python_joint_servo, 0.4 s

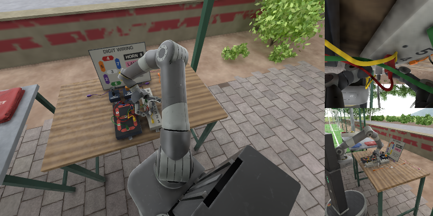R joints 44 54 43 96 -74 115 67, 426 -148 856, -71 -5 -70, 4 -100 4, 23, tips 0 -25 158, 30 125 157, 0 22 159, -30 125 157. Torso joints 698. Base. Head -41 53. Camera -4 108 1559, 46 -39 -80, -65 -76 0
arm.servo_j([0.775, 0.947, 0.757, 1.683, -1.297, 2.001, 1.166])
arm.gripper.move(0.023)
arm.move_thumb(0.000, -0.025, 0.158)
arm.move_index(0.030, 0.125, 0.157)
arm.move_middle(0.000, 0.022, 0.159)
arm.move_ring(-0.030, 0.125, 0.157)
torso.move(0.698)
base.move(0.000, 0.000, 0.000)
head.move(-0.707, 0.923)

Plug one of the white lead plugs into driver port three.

arm.servo_j([0.732, 0.886, 0.714, 1.626, -1.349, 2.102, 0.974])
arm.gripper.move(0.025)
arm.move_index(0.030, 0.124, 0.158)
arm.move_middle(0.000, 0.024, 0.160)
